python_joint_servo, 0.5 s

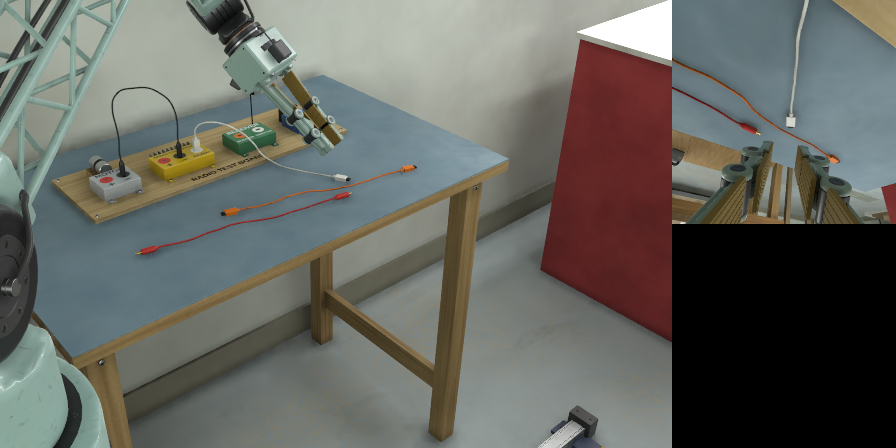R joints -44 67 63 -44 74 -47, 856 476 90, 30 -65 -70, 91 40 1, 30. Torso joints 222. Camera -51 -632 783, 55 65 -53, 77 -64 0
arm.servo_j([-0.764, 1.177, 1.097, -0.776, 1.293, -0.827])
arm.gripper.move(0.030)
torso.move(0.222)

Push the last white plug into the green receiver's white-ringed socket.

arm.servo_j([-0.808, 1.301, 1.035, -1.003, 1.441, -0.759])
